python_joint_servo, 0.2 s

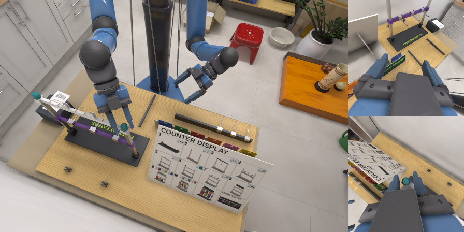R joints -22 54 69 8 -86 -12, 750 84 1205, 50 35 -79, 58 -81 0, 37. L joints 29 9 118 59 -106 -56, 507 241 1110, 47 -68 -56, -83 -56 0, 94. Torso joints 762. Base. Camera 985 257 1763, -48 -4 -88, -18 98 5
right.servo_j([-0.377, 0.938, 1.206, 0.144, -1.505, -0.204])
right.gripper.move(0.037)
left.servo_j([0.503, 0.157, 2.065, 1.027, -1.853, -0.973])
left.gripper.move(0.094)
torso.move(0.762)
base.move(0.000, 0.000, 0.000)

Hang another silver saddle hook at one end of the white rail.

right.servo_j([-0.376, 0.962, 1.226, 0.145, -1.548, -0.199])
left.servo_j([0.544, 0.127, 2.069, 0.990, -1.839, -0.977])
left.gripper.move(0.054)
